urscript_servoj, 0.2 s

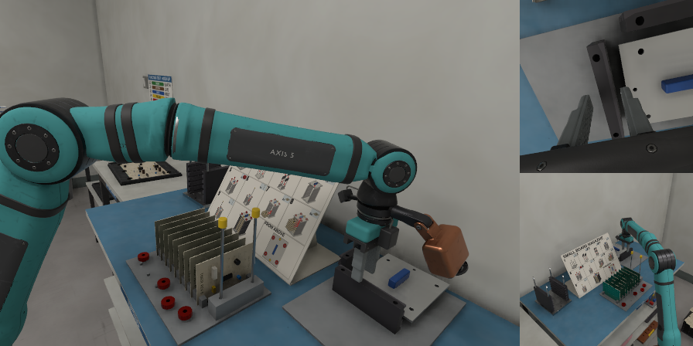R joints 43 21 77 0 82 57, 651 -557 93, 0 1 -100, 98 -18 0, 36. Base. Camera 120 -718 463, 72 61 -32, 66 -75 4
servoj([0.7572, 0.3742, 1.3444, 0.0020, 1.4244, 0.9931])
rq_move(173)
set_base([0.000, 0.000, 0.0000])

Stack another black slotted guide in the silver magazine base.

servoj([0.7569, 0.3754, 1.3475, -0.0005, 1.4192, 0.9938])
